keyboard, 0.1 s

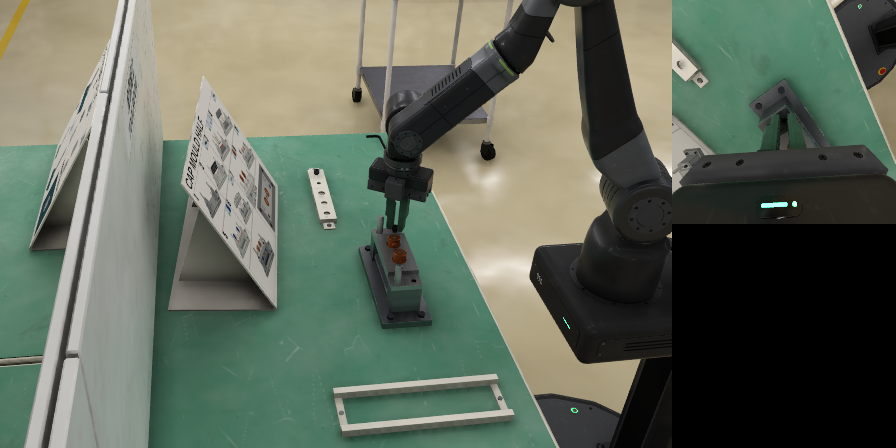R 150 824 1223, 0 100 0, 93 0 -36, 11. Base. Camera 917, 2 56 83, 100 -4 0

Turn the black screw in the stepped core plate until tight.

> z10
